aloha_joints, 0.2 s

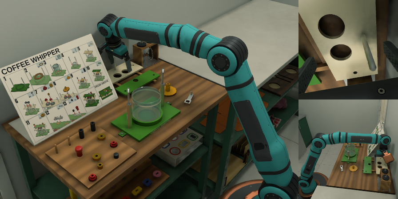R joints -20 26 70 -14 86 99, 874 237 58, 4 -23 -97, 98 20 0, 110. Base. Camera -349 951 847, 66 -48 -58, -58 -81 0
[-0.345, 0.451, 1.229, -0.239, 1.497, 1.732, 1.00, 0.000, 0.000, 0.000]

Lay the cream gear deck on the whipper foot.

[-0.345, 0.449, 1.236, -0.239, 1.491, 1.732, 1.00, 0.000, 0.000, 0.000]
